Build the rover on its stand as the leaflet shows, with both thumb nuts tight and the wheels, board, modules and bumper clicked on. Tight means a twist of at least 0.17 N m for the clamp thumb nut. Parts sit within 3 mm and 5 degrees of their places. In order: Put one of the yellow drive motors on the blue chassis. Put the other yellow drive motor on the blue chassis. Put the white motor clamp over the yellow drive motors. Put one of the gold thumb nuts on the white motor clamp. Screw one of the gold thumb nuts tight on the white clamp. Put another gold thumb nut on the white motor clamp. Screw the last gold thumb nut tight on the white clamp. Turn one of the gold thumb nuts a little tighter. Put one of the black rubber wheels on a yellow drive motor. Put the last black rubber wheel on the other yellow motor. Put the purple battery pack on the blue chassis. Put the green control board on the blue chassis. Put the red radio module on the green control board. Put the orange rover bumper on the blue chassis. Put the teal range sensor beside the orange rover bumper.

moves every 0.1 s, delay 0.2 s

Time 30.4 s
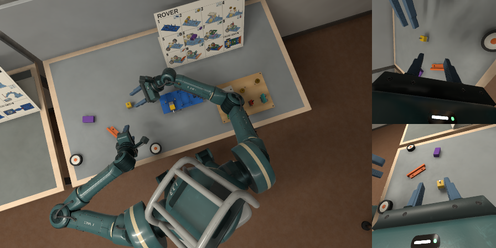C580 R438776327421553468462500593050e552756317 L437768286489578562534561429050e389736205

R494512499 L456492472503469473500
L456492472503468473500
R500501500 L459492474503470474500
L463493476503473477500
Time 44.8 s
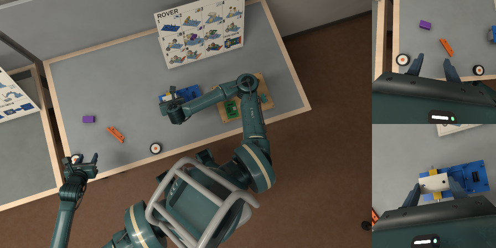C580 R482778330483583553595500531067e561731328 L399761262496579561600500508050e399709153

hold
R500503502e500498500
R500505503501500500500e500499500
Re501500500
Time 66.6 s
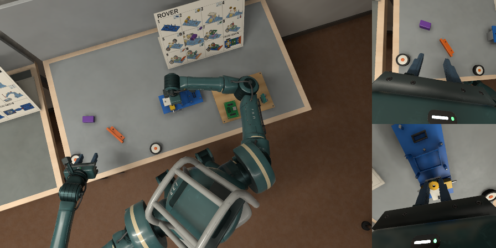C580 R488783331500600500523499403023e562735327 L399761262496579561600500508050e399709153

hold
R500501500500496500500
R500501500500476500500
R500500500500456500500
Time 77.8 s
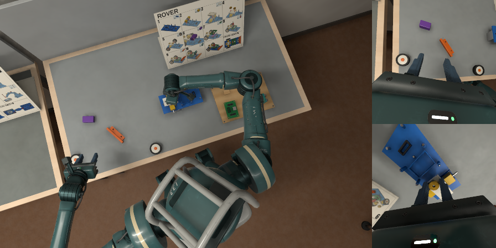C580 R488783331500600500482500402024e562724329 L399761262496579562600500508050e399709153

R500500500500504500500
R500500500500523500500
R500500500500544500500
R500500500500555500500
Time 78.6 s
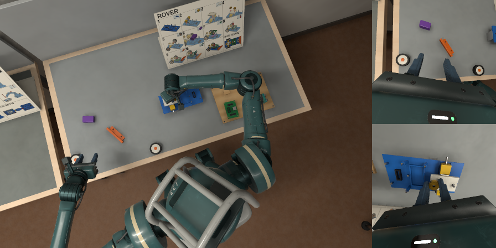C580 R488783331501600500414501449023e562725329 L399761262496579562600500508050e399709153

R499500500500557499500
R499500500500557499500
R499500500501556499500
R499500500501557500500
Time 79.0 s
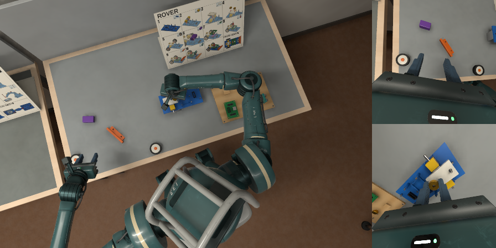C580 R488783331501600500404501529023e562726329 L399761262496579562600500508050e399709153

R499500500501557500500
R499500500501557500500
R499499500501556500500
R499499500501556500500
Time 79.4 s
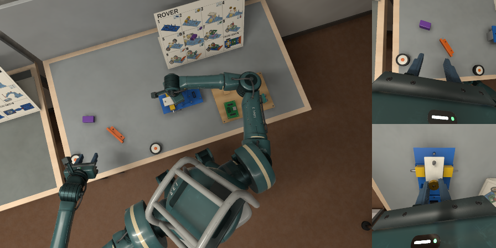C580 R488783331501600500458501591023e562727329 L399761262496579562600500508050e399709153

R499499500501557500500
R499499500501557500500e499500500
R499499500501557500500
R499499501501557499500
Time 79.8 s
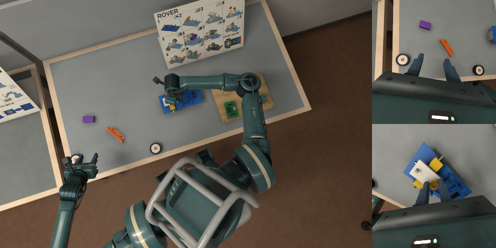C580 R488783331501600500539500592023e562729329 L399761262496579562600500508050e399709153

R499499501501557499500
R499499501501557499500
R499499501501557500500
R499499501501557500500
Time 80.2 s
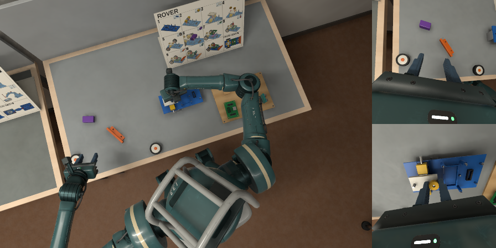C580 R488783331501600499597499523023e562731328 L399761262496579562600500508050e399709153

R499499501501557499500
R499499501501557499500
R500499500501557499500
R500499500501557500500
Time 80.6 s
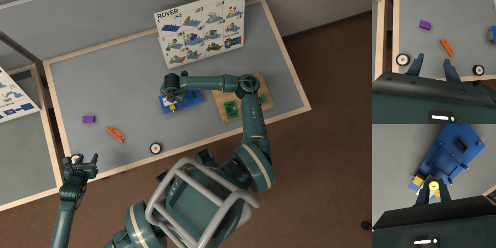C580 R488783331501600499588499452023e562732328 L399761262496579562600500508050e399709153

R500499500501553500500
R500499500500533500500
R500499500500512500500
hold
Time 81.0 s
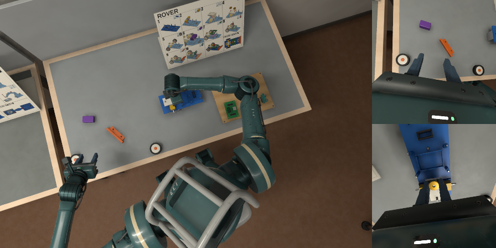C580 R488783331500600500529500404023e562735327 L399761262496579561600500508050e399709153

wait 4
R500498500
hold
hold
hold
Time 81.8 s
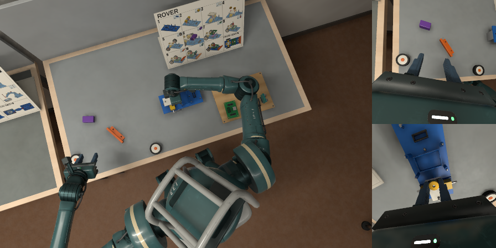C580 R488783331500600500525500403023e562735327 L399761262496579561600500508050e399709153

R500499500500500500510
R500499500500500500509
hold
hold
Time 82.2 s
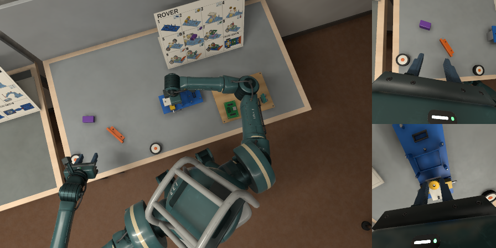C580 R488783331500600500525500403032e562735327 L399761262496579562600500508050e399709153

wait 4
R500501500
hold
R500501500
hold
hold
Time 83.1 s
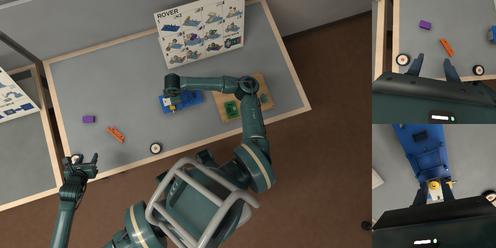C580 R488783331500600500525500403032e562735327 L399761262496579562600500508050e399709153

R502490500500498500514
R505482501500495500500
R512485502500487500500
R518494503500478500500
R525500504500470500500
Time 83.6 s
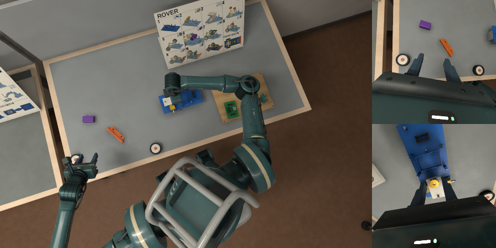C580 R488779331500600500528500404043e563733328 L399761262496579562600500508050e399709153

R530502505499465500500
R534503506499461500500
R535504506500458500500
R536504506500457500500e535493493
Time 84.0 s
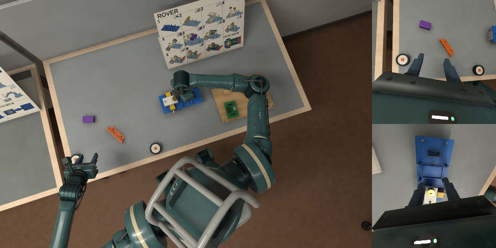C580 R499778333500600500564500423046e573732328 L399761262496579562600500508050e399709153

R536504506499457500500e535493491
R536503506499458500500e532493490
R535504506500458500500
R536504506500457500500
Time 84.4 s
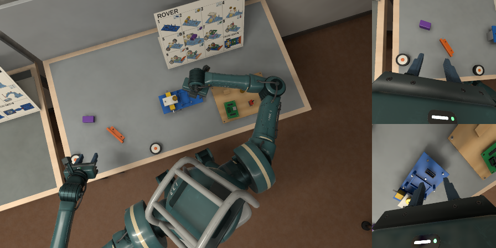C580 R514780336501600500597499476046e588729325 L399761262496579562600500508050e399709153

R536504506500457500500
R536504506499457501500
R536503506499457500500
R536503506500457500500
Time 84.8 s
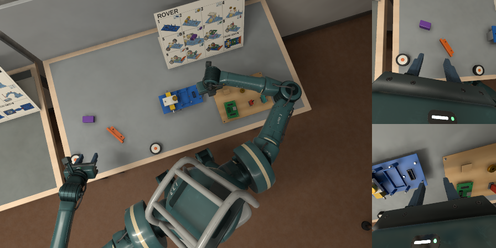C580 R529781339501600500593499537046e602727319 L399761262496579562600500508050e399709153

R535504506500457500500
R536504506500457501500
R536504507500457501500
R536503507500457500500
